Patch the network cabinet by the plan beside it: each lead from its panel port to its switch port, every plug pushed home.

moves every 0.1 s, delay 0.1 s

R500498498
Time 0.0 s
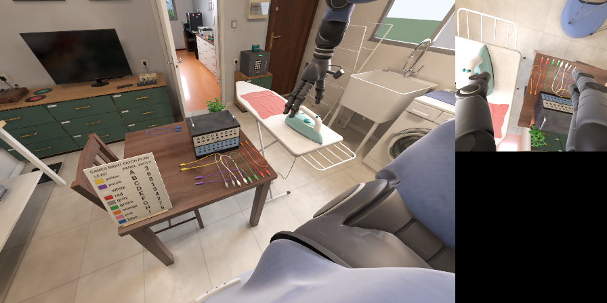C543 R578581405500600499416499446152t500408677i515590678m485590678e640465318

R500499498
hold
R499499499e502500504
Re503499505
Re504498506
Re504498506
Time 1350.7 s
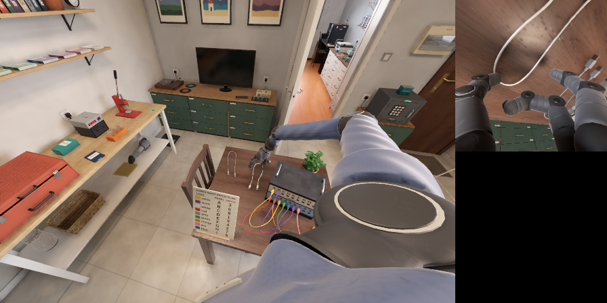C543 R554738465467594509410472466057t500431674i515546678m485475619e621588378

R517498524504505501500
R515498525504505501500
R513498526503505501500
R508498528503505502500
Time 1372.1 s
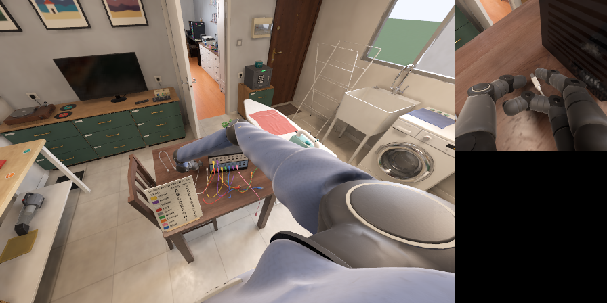C543 R437736465514566574590523462000t500480669i515516679m485475619e512605392

hold
R501507497498504500500
R502515495495508499500
R502517494496507499500
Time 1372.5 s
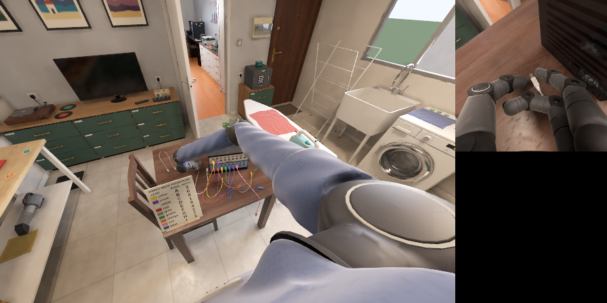C543 R438738465517568572588522458000t500480669i515516679m485475619e509609390

R500512497
R500506499
R500501500
R501498501
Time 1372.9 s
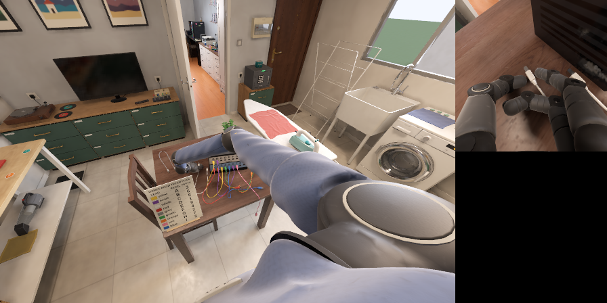C543 R438743464521569569586520454000t500480669i515516679m485475619e507611388

R500499501
hold
hold
hold
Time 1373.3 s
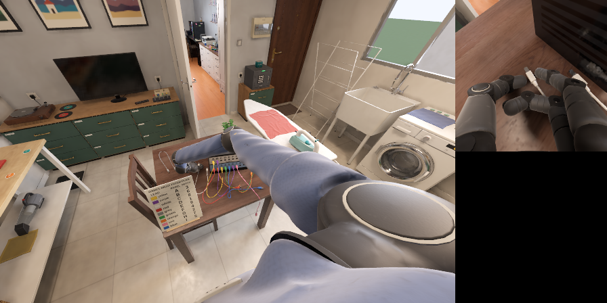C543 R438744465521569569586520454000t500480669i515516679m485475619e506612387

R499499500499500500500
R499501501
hold
R499499499
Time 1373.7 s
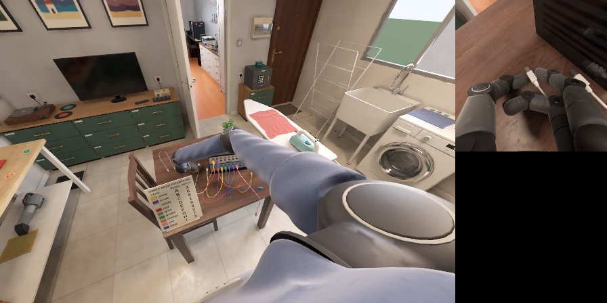C543 R438744465521570568586520454000t500480669i515516679m485475619e506612387

hold
hold
R501499498
R501501499
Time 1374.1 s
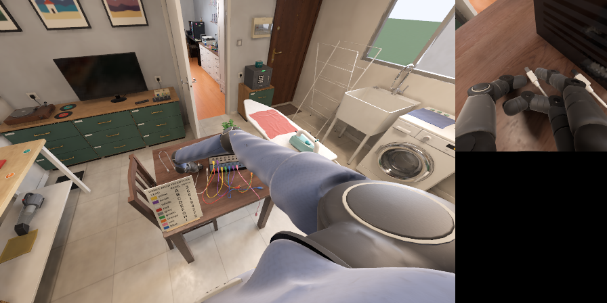C543 R438744465521570568586520454000t500480669i515516679m485475619e506612387

hold
Ri500501500
R499499498i500502500
hold
Rt500501498i500503500
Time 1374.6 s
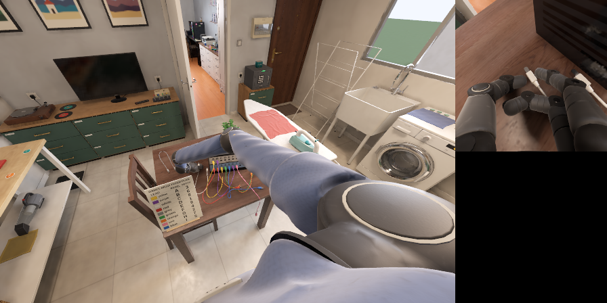C543 R438745466521570568586520454000t500480668i515516678m485475619e505612387

R500500498t500499497
hold
R500500498t500500499i500503502
Rt500500502
Ri500504503
Ri500504503
Rt500507500i500500502
Ri500482492
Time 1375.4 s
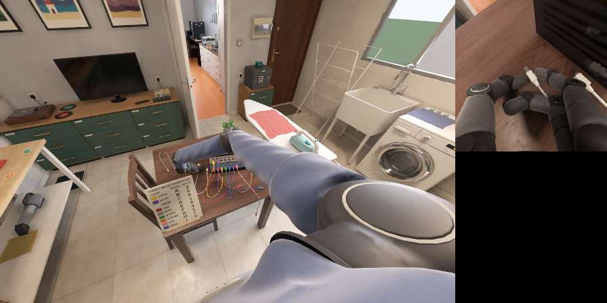C543 R438745466521570569586520454000t500481668i515516678m485475619e505612387

Rt500506500
Rt500505500
Rt500508497
Rt500511494i500488495
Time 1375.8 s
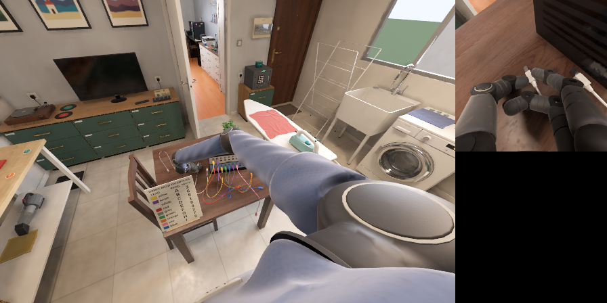C543 R437745466520570569586520454000t500485668i515509675m485475619e505612387

Rt500512494
Rt500513494
Rt500513493
Rt500514493
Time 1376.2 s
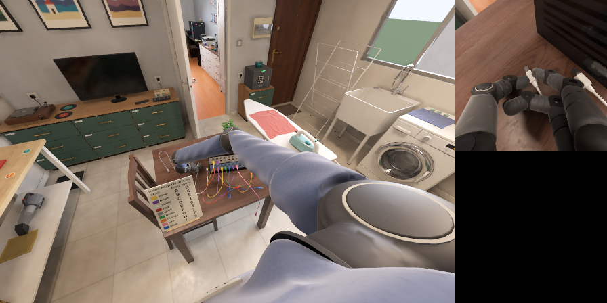C543 R437745466520570569586520454000t500486668i515510676m485475619e505612387

Ri500487494
Rt500514493
Rt500514493
hold
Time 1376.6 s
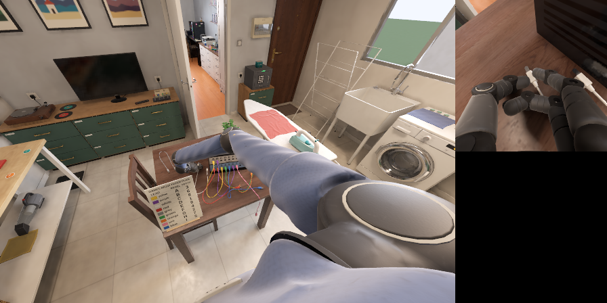C543 R437745466520570569586520454000t500487668i515511676m485475619e505612387

R502500498
R502499498t500513493
R501496499
R501493499
R500489499
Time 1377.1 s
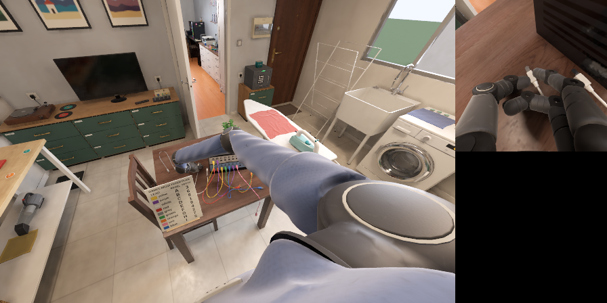C543 R438744466520570568586520454000t500488668i515512676m485475619e506611387

R500488498
R500487498
R500488498
R499491499
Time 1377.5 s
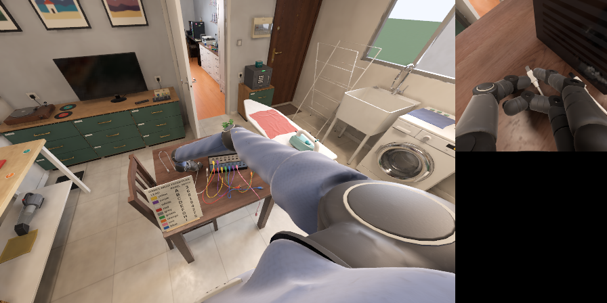C543 R438740465520570568586520454000t500488668i515512676m485475619e508609389

R499494499
hold
R500496499
hold
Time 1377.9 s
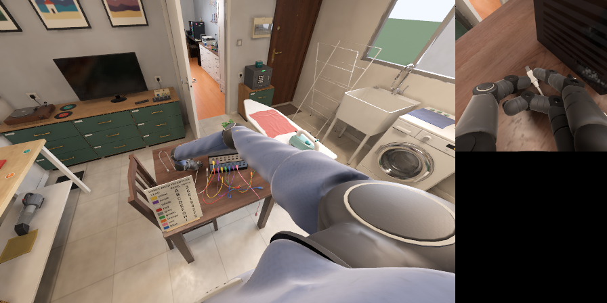C543 R438738465521570568586520454000t500488668i515512676m485475619e508608389

hold
hold
R501495496500499501500
R501490493500498503500
